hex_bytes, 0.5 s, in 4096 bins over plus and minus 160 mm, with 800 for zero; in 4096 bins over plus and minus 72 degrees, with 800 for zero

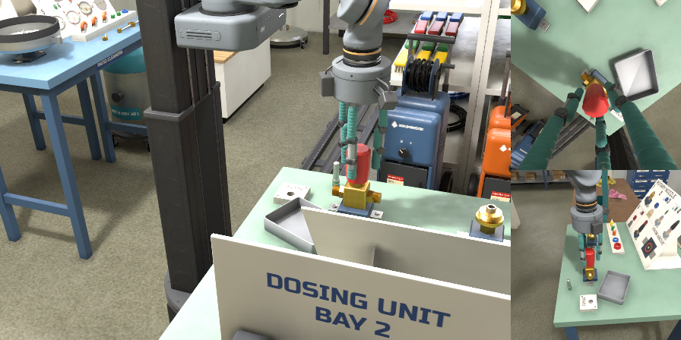R 166 543 957, 1 100 0, -44 0 -90, 52. Camera 654, -2 50 87, 100 5 0

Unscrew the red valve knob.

8008008008087F7898E7D
